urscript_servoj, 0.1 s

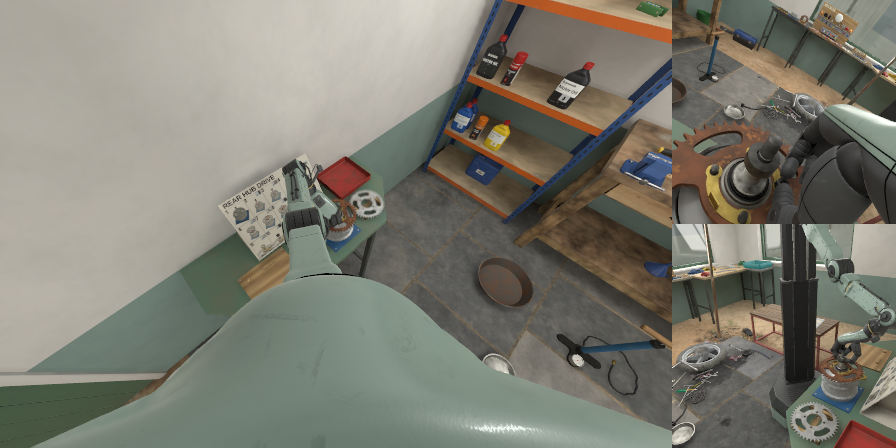R joints -10 47 29 -26 -110 152, 637 -15 141, 3 -16 -99, -78 -63 8, 0, tips 22 43 129, 25 71 131, 7 52 90, -13 49 80. Torso joints 807. Base. Head -3 58. Camera 98 -4 973, 53 -3 -85, -5 -100 0
servoj([-0.1756, 0.8176, 0.5140, -0.4582, -1.9148, 2.6550])
rq_move(255)
set_thumb([0.022, 0.043, 0.129])
set_index([0.025, 0.071, 0.131])
set_middle([0.007, 0.052, 0.090])
set_ring([-0.013, 0.049, 0.080])
set_torso([0.807])
set_base([0.000, 0.000, 0.0000])
set_head([-0.0547, 1.0132])

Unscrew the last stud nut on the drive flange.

servoj([-0.1884, 0.7434, 0.6586, -0.5140, -1.9383, 2.5435])
set_thumb([0.022, 0.045, 0.127])
set_index([0.025, 0.067, 0.129])
set_middle([0.007, 0.052, 0.087])
set_ring([-0.013, 0.049, 0.078])
set_base([0.000, 0.000, 0.0003])
